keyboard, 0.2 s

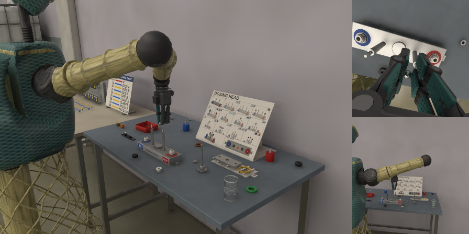R -81 477 1476, -1 100 0, 60 1 -80, 15. Base. Camera 668, -1 30 95, 100 4 0

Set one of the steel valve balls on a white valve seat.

> d23 f13 s32 x2
